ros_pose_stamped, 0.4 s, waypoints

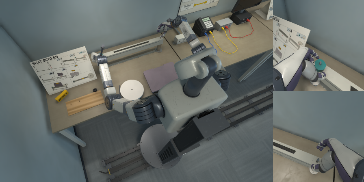R 785 -284 992, 0 44 -90, 100 -1 -1, 60, tips 15 9 125, 24 84 125, 7 84 125, -10 40 66, -22 39 59. L 786 291 949, 53 -45 -72, -65 -76 0, 35, tips 15 -12 124, 16 -81 126, 6 -43 71, -10 -40 62, -22 -40 55. Base. Camera -175 379 1962, 45 -20 -87, -40 -92 1
right_pose: {position: {x: 0.7847, y: -0.2841, z: 0.9924}, orientation: {x: -0.692, y: -0.686, z: -0.156, w: 0.161}}
right_gripper: {position: 0.0599}
right_thumb: {thumb_x: 0.0149, thumb_y: 0.0091, thumb_z: 0.1245}
right_index: {index_x: 0.0240, index_y: 0.0842, index_z: 0.1254}
right_middle: {middle_x: 0.0068, middle_y: 0.0838, middle_z: 0.1253}
right_ring: {ring_x: -0.0098, ring_y: 0.0399, ring_z: 0.0657}
right_little: {little_x: -0.0217, little_y: 0.0394, little_z: 0.0593}
left_pose: {position: {x: 0.7858, y: 0.2910, z: 0.9491}, orientation: {x: 0.871, y: -0.318, z: 0.351, w: 0.130}}
left_gripper: {position: 0.0354}
left_thumb: {thumb_x: 0.0153, thumb_y: -0.0115, thumb_z: 0.1243}
left_index: {index_x: 0.0159, index_y: -0.0813, index_z: 0.1256}
left_middle: {middle_x: 0.0062, middle_y: -0.0426, middle_z: 0.0710}
left_ring: {ring_x: -0.0098, ring_y: -0.0400, ring_z: 0.0621}
left_little: {little_x: -0.0220, little_y: -0.0401, little_z: 0.0551}
base: {forward: 0.0000, left: 0.0000, turn_left: 0.000}

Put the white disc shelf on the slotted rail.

right_pose: {position: {x: 0.7847, y: -0.2841, z: 0.9923}, orientation: {x: -0.691, y: -0.687, z: -0.156, w: 0.162}}
right_thumb: {thumb_x: 0.0150, thumb_y: 0.0089, thumb_z: 0.1245}
right_index: {index_x: 0.0239, index_y: 0.0838, index_z: 0.1254}
right_middle: {middle_x: 0.0068, middle_y: 0.0840, middle_z: 0.1253}
right_ring: {ring_x: -0.0099, ring_y: 0.0406, ring_z: 0.0653}
right_little: {little_x: -0.0216, little_y: 0.0394, little_z: 0.0594}
left_pose: {position: {x: 0.7622, y: 0.3104, z: 0.9905}, orientation: {x: 0.873, y: -0.317, z: 0.347, w: 0.131}}
left_gripper: {position: 0.0356}
left_thumb: {thumb_x: 0.0152, thumb_y: -0.0114, thumb_z: 0.1243}
left_index: {index_x: 0.0160, index_y: -0.0815, index_z: 0.1256}
left_middle: {middle_x: 0.0062, middle_y: -0.0437, middle_z: 0.0741}
left_ring: {ring_x: -0.0100, ring_y: -0.0408, ring_z: 0.0661}
left_little: {little_x: -0.0210, little_y: -0.0390, little_z: 0.0590}
base: {forward: 0.0000, left: 0.0001, turn_left: 0.000}
